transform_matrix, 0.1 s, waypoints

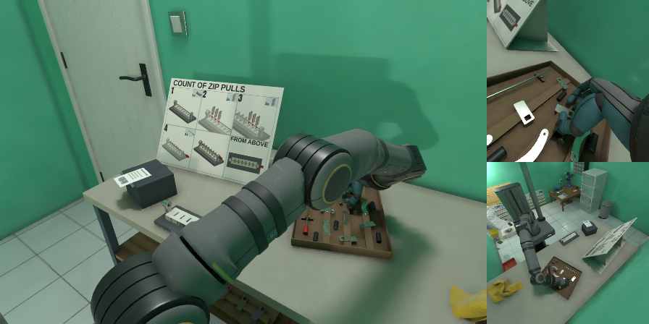R 631 -35 18, -16 30 -94, 84 54 3, 12, tips 14 22 91, 14 56 92, 6 37 62. Base. Camera -45 -219 507, 70 53 -48, 58 -81 -5
matrix: -0.520 0.838 -0.164 0.631 0.783 0.544 0.301 -0.035 0.342 0.028 -0.939 0.018; gripper: 0.012; thumb: 0.014 0.022 0.091; index: 0.014 0.056 0.092; middle: 0.006 0.037 0.062
base: 0.000 0.000 0.000

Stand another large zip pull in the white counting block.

matrix: -0.524 0.834 -0.173 0.631 0.781 0.551 0.294 -0.035 0.341 0.019 -0.940 0.008; thumb: 0.015 0.021 0.091; middle: 0.006 0.037 0.061
base: 0.000 0.001 0.001
